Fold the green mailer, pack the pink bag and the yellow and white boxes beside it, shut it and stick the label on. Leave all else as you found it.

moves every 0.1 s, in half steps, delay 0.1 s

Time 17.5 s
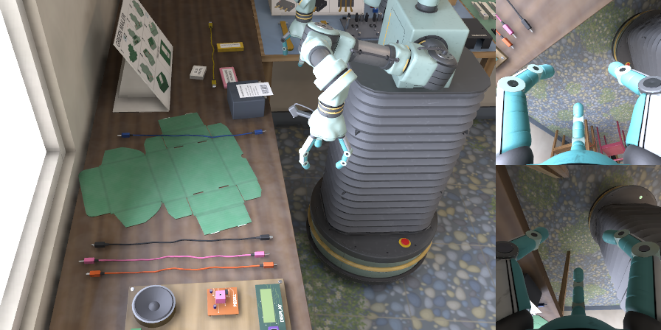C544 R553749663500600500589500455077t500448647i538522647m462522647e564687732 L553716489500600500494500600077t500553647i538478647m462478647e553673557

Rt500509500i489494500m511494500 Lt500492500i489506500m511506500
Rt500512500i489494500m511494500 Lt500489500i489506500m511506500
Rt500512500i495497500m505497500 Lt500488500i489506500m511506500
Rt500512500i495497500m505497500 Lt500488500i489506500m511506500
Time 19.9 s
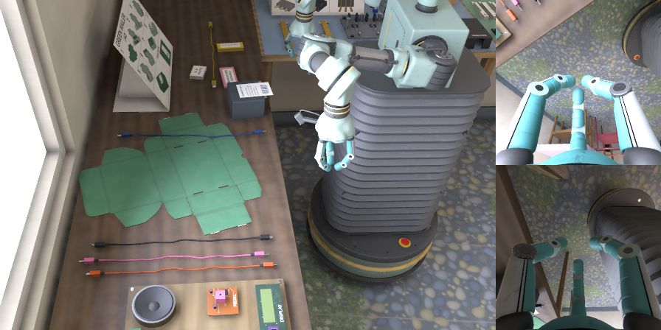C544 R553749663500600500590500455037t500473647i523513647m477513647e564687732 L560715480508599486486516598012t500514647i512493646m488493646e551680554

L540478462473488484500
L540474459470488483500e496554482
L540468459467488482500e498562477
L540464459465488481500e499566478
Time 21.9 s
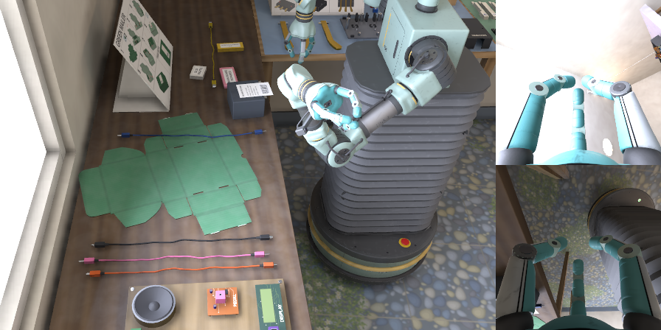C544 R553749663500600500590500455037t500473647i523513647m477513647e564687732 L558670474539465415546587485012t500514647i512493646m488493646e576747526

L379542585426538422500e634564413
L367578602427548419500e641546410
L361616622431564418500e638526413
L362648644441586421500e626508419
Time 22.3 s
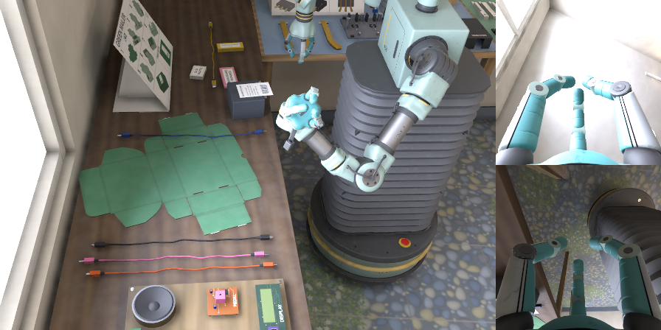C544 R553749662500600500590500455037t500473647i523513647m477513647e564687732 L534679492492424436567544440012t500514647i512493646m488493646e599756511

L371668668460612428500e602490430
L388674696487636435500e573478444
L415666716516650440500e541472456
L446650728540652439500e518470467
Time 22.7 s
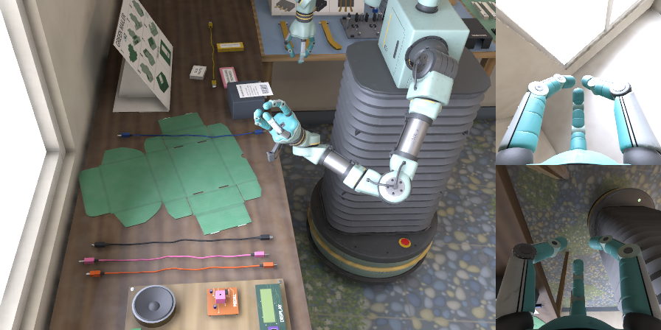C544 R553748662500600500590500455037t500473647i523513647m477513647e564687732 L512709524430432478517515403012t500514647i512493646m488493646e613754500

L478632731554646435500e499470474
L506614725560636430500e486468480
L533604712558624422500e481466482
L555598693552610418500e477466484
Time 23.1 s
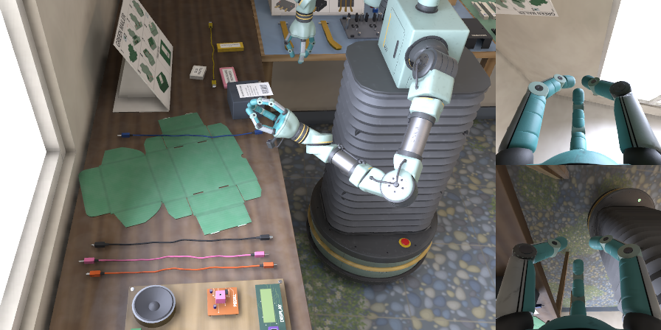C544 R553749663500600500590500455037t500473647i523513647m477513647e564687732 L511732563411465528456551426012t500514647i512493646m488493646e613750497

L570594668540598415500e475466485
L580588639528586418500e477464484
L585578611516576426500e477464484
L585566584507568435500e478462486
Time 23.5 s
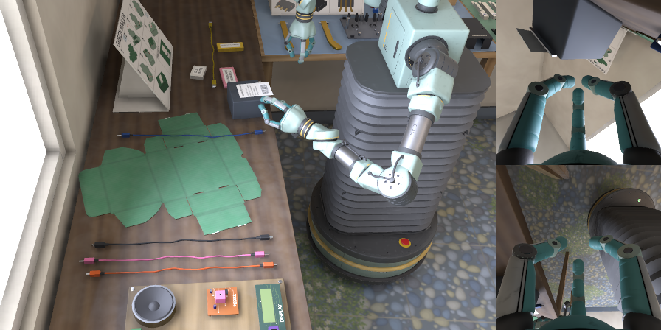C544 R553748663500600500590500455037t500473647i523513647m477513647e564687732 L524750590427496568460584462012t500514647i512493646m488493646e610745494

L582548561502564448500
L578526543499562461500
L573506530497560475500
L570488522496558486500e471460489
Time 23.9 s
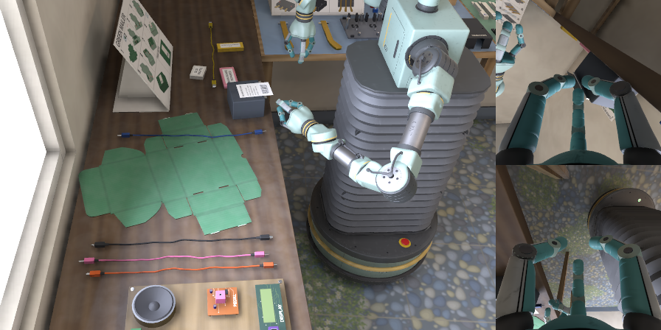C544 R553748662500600500590500455037t500473647i523513647m477513647e564687732 L539758599457512589473593474012t500514647i512493646m488493646e607739492

L571472520495558498500e468460493
L574462516494560505500e463456495
L577460515488562512500e460454499
L582466510479566516500e454450501
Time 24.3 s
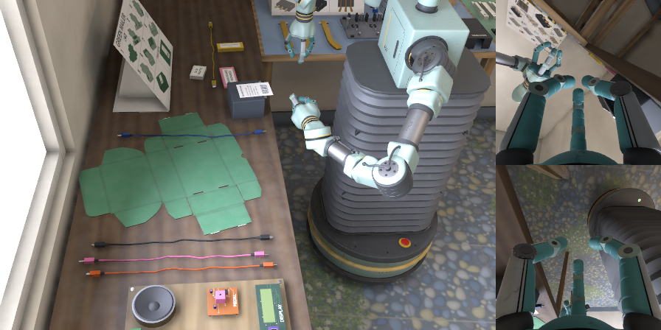C544 R553748662500600500590500455037t500473647i523513647m477513647e564687732 L552754602489516598464592482012t500514647i512493646m488493646e602731491

L583476503470566521500e452448505
R503498501 L578490492462562522500e451446508
L565504478456556525500e453444509
L549512468452550525500e457444507
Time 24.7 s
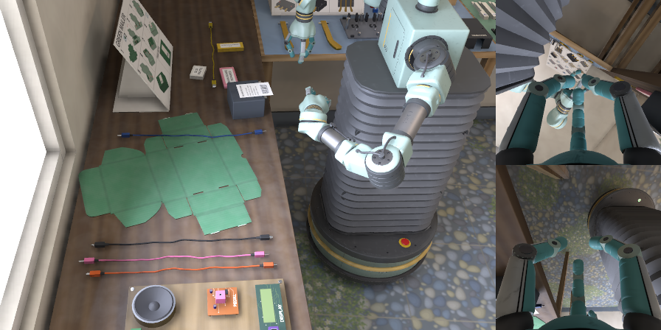C544 R553749663500600500590500455037t500473647i523513647m477513647e564687732 L566752601521535591446582481012t500514647i512493646m488493646e595722491

L533518458449542524500e461444507
L521518450447534523500e464442508
L510518445447528523500e468444508
L499514441447522523500e471446509
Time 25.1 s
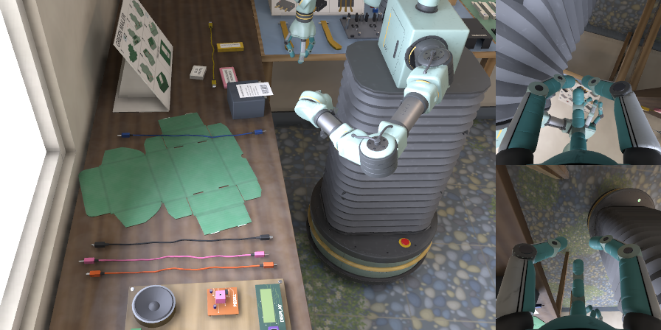C544 R553748663500600500590500455037t500473647i523513647m477513647e564687732 L570756592532563570430566472012t500514647i512493646m488493646e590713492

L489510439448516522500e477448507
L483504435448512522500e479452507
L477500436450508521500e481452507
L473494438455506521500
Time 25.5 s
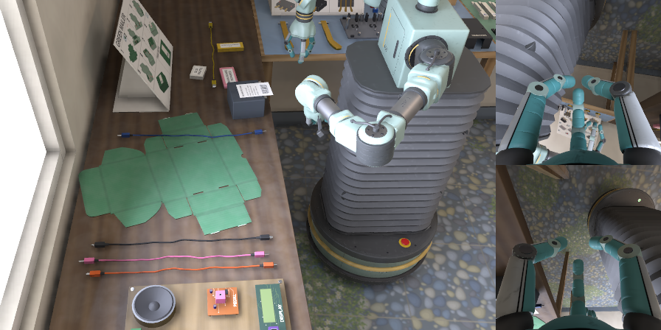C544 R553748663500600500590500455037t500473647i523513647m477513647e564687732 L567758580527585546420546461012t500514647i512493646m488493646e586704493

L472490440457502520500
L472486445461500520500
L472484449465498519500
L474482453469496519500
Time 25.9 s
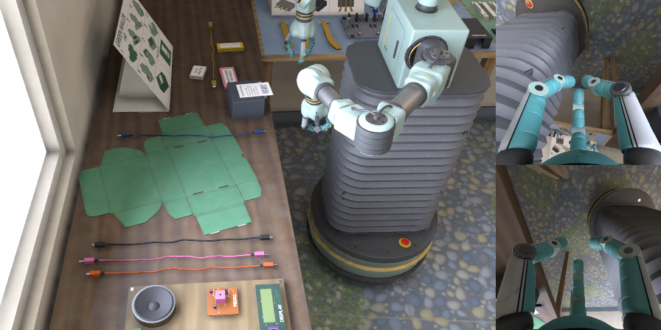C544 R553748663500600500590500455037t500473647i523513647m477513647e564687732 L562757570517596524416527453012t500514647i512493646m488493646e585696494

L475480456471494518500e493472508
L477478460475494516500e494474507
L479480465477494513500e493478508
L484482470481496511500e494480507
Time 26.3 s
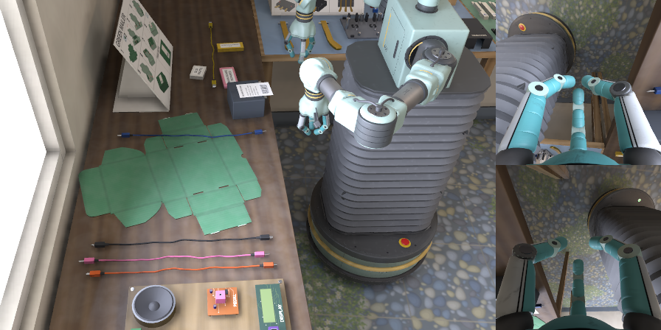C544 R553748663500600500590500455037t500473647i523513647m477513647e564687732 L557754563507599510415511448012t500514647i512493646m488493646e584691494

L486482475483496510500e495482504
L489484481486496509500
L491486486490496507500
hold
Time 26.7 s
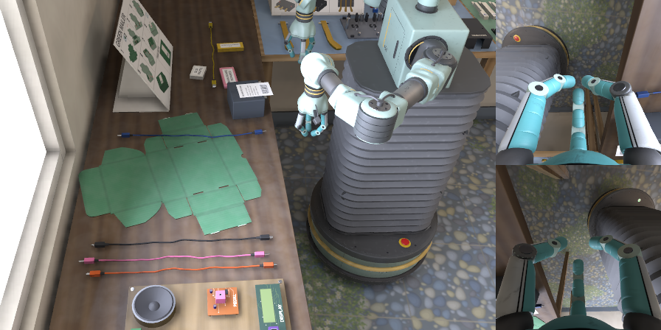C544 R553748663500600500590500455037t500473647i523513647m477513647e564687732 L554752559501600501416502445012t500514647i512493646m488493646e584689495

hold
L502496499
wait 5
L500500500
hold
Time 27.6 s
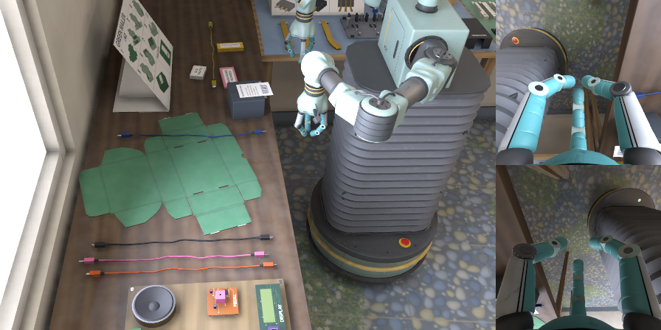C544 R553748663500600500590500455037t500473647i523513647m477513647e564687732 L554752558501600500417501445012t500514647i512493646m488493646e584688495

hold
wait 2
R503490501e500494500 L503490501e498496501
R503476501e500480500 L503476501e498480501
R503460501e500464500 L502458499e498464501
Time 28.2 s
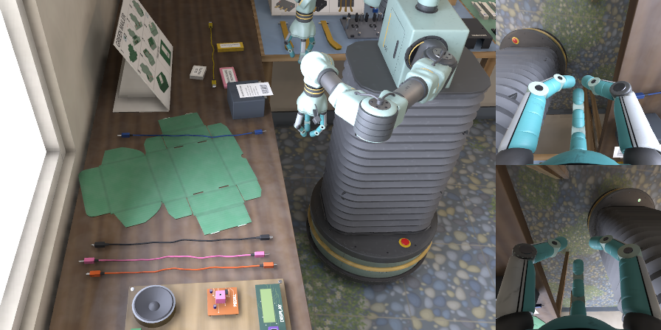C544 R553748663500600500590500455037t500473647i523513647m477513647e564686732 L554751558501600500417501445012t500514647i512493646m488493646e584687495

R502450499e499452498 L502448499e498452501
R502450499e498452501 L503450501e498454501
R502464499e497464499 L503464501e498464501
hold
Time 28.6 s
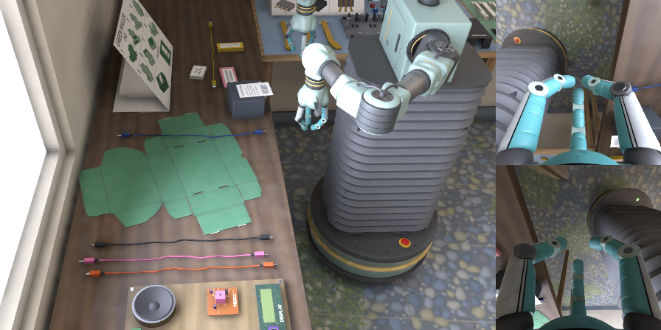C544 R553740663500600500590500455037t500473647i523513647m477513647e564678732 L554743558501600500417501445012t500514647i512493646m488493646e584679495

hold
hold
hold
hold
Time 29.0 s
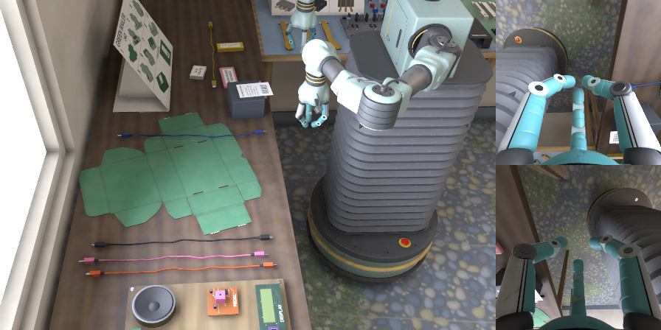C544 R553739662500600500590500455037t500473647i523513647m477513647e564677732 L554742558501600500417501445012t500514647i512493646m488493646e584679495

R503496501
hold
B502504500
B506512500
B511522501
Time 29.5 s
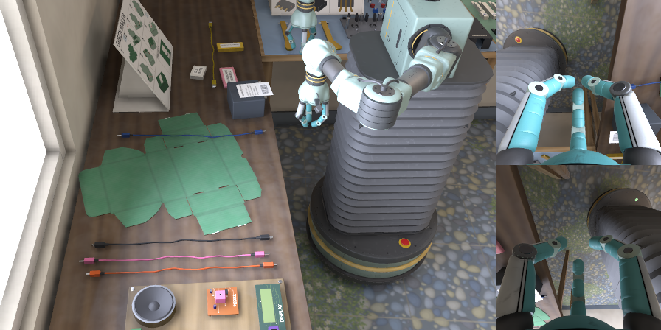C544 R553739662500600500590500455037t500473647i523513647m477513647e563677730 L553742557500600500417500445012t500514647i512493646m488493646e583679493

L498500492501500502500 B516531501
B520539501
B524547501
B527553502
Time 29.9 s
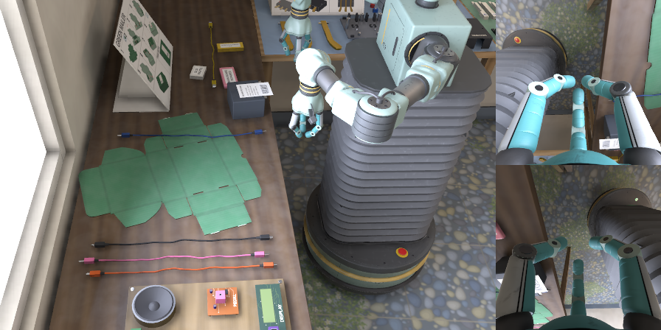C544 R545739644500600500590500456037t500473647i523513647m477513647e555677713 L546742539500600500417500444012t500514647i512493646m488493646e577679476

B529557502
B530559502
B531561502
B531562502
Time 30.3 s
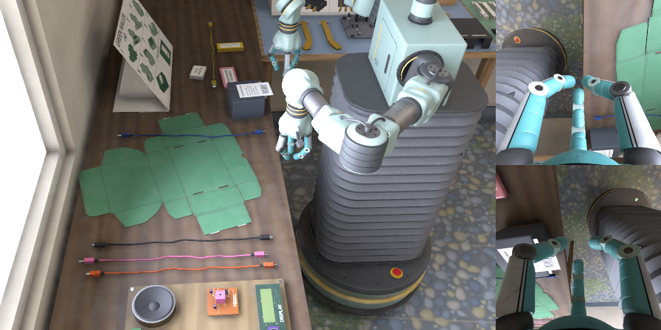C544 R534739618500600500590500456037t500473647i523513647m477513647e544677687 L535742513500600500417500444012t500514647i512493646m488493646e566679450

B531561502
B529557502
L503498501 B527553502
B524547501
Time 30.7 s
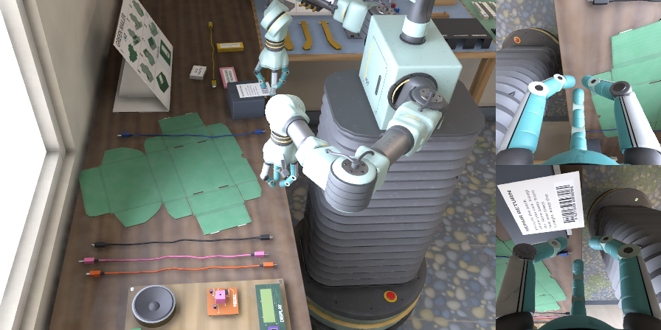C544 R523739591500600500590500457037t500473647i523513647m477513647e532677661 L525742487500600500417500444012t500514647i512493646m488493646e556679424

B521540501
B516532501
B512523501
B507514500
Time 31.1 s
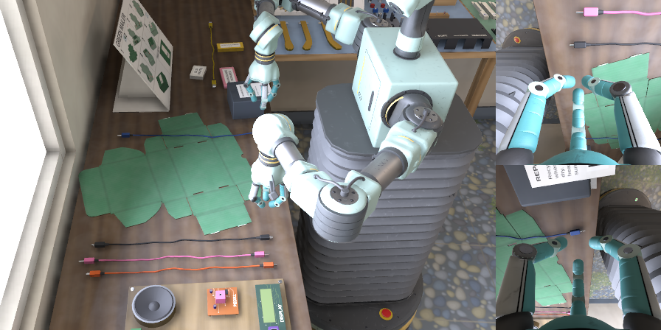C544 R516739576500600500590500457037t500473647i523513647m477513647e526677647 L519742472500600500418500443012t500514647i512493646m488493646e550679409

hold
hold
hold
hold
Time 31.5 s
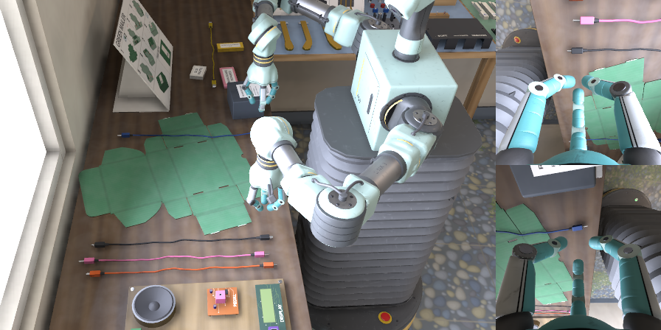C544 R516739576500600500590500457037t500473647i523513647m477513647e526677645 L519742471500600500417500443012t500514647i512493646m488493646e550678408

hold
hold
hold
hold
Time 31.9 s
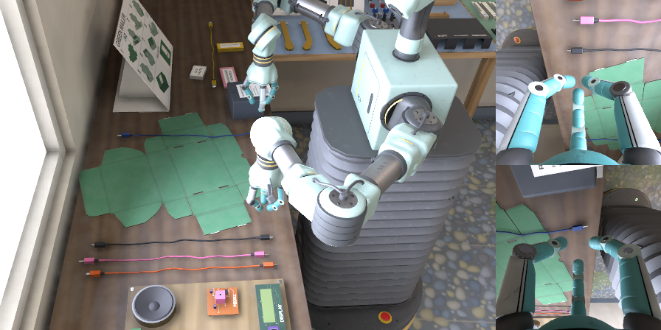C544 R516739575500600500590500457037t500473647i523513647m477513647e525677645 L518742471500600500418500443012t500514647i512493646m488493646e550679408

hold
hold
hold
R499532498500492500500 L502538499500498500500
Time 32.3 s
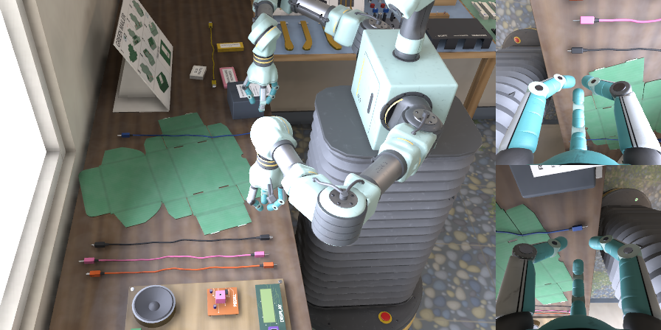C544 R516739575500600500590500457037t500473647i523513647m477513647e525677645 L518742471500600500418500443012t500514647i512493646m488493646e550679408

R498566496500482500500 L504580500
R498594496500476500500 L504612500
R496600495500474500500 L504614500500498500500
R498598496498480501500 L504592500
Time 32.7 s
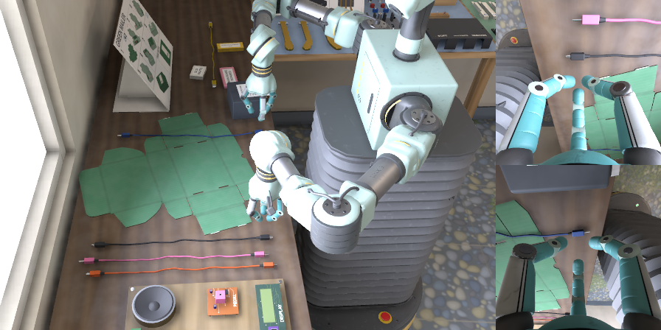C544 R515752575501600500595500468037t500473647i523513647m477513647e524685644 L519758471500600500418500443012t500514647i512493646m488493646e549688408

R499590498 L504566500
R503570501499494503500 L503534501
R503546501 L503514501
R503524501
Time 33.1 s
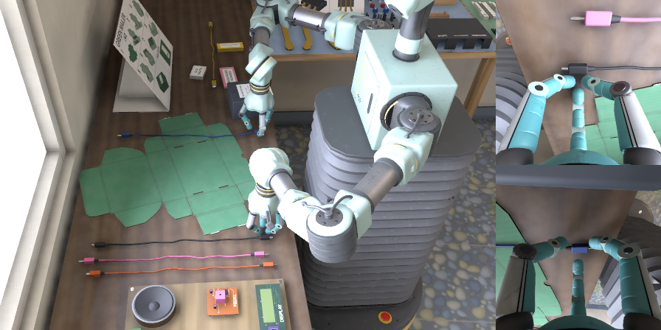C544 R515765575500600500596500473037t500473647i523513647m477513647e524693643 L519766471500600500419500442012t500514646i512493646m488493646e549693409

R500508500500500500500
hold
Ri500501500
Rm499501500 Li500500501m499500501
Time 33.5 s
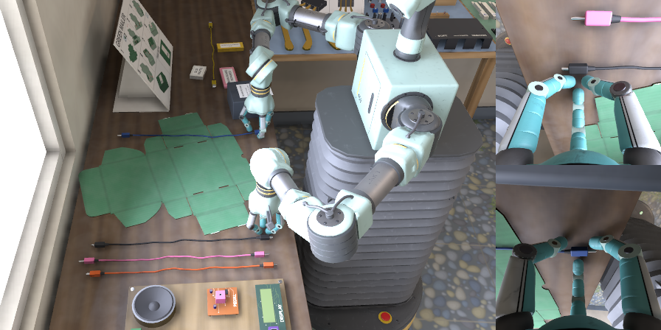C544 R515766575500600500596500473037t500474646i523514646m477514646e524693643 L519766471500600500418500442011t500514647i512494646m488493646e549693409

Rt500499500
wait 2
R502500499t500504500i497498500m503498500 L500500500i501499501
R502498499 L502498499
Rt500504500 L503496492m498499501
R503498501t500504500i497498500m503498500 L503496483
Rt500504500i497498500m503498500 L504498476
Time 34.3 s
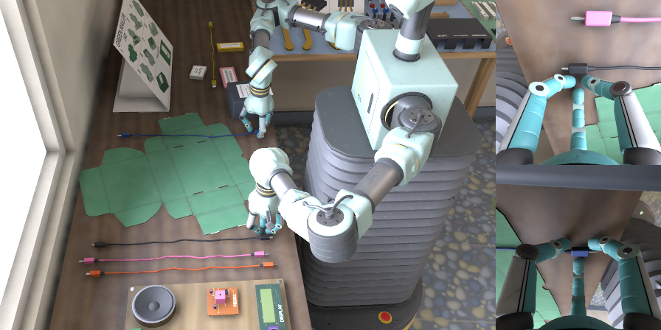C544 R515766575500600500596500473031t500477646i521512646m480512646e523693643 L519766470500600500418500442012t500514647i512493647m488493647e550693408

Rt500504500i497498500m503498500 L505498473
Rt500504500i497498500m503498500 L505498473
Rt500504500i497498500m503498500 L505498473i501500500m500500499
Rt500504500i497498500m503498500 L505498473m501500499
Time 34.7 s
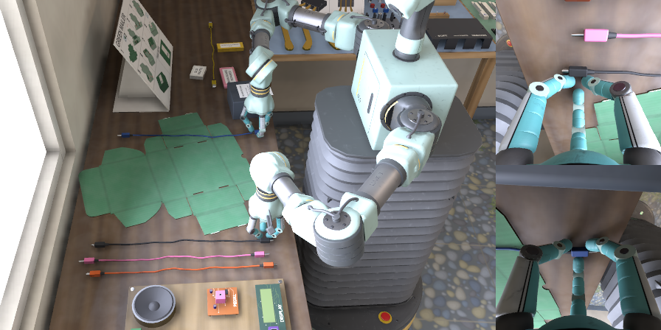C544 R515766575500600500596500473022t500482646i517510646m483510646e524693643 L519766466500600500418500442013t500514647i512493647m487493647e553692405

Rt500504500i496498500m504498500 L505498473
Rt500505500m504498500 L504498476
R503496501t500499500i496498500m499500500 L504496476i501500500
R503490501t500501499i499499499m502498499 L503494488
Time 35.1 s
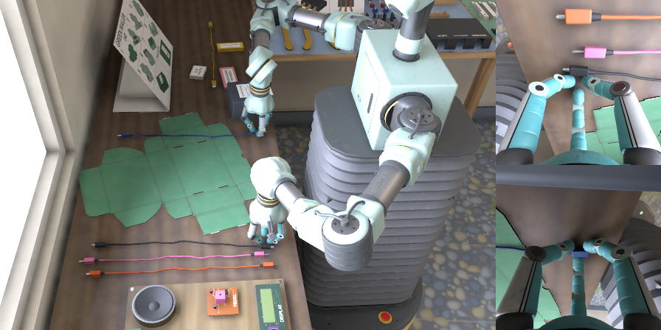C544 R515766574500600500596500473016t500485647i514508647m485509647e524693643 L520766461500600500418500442013t500514647i512493647m487493646e557692403

R500478500t500505497i495497497m507496496 L500488500
R491458500t500509496i492496495m511494494 L501470511i499500500
R481440498t500509496i491496496m512493494 L500450513
R473426499i493498497m511492494e496470497 L501434513e491462504
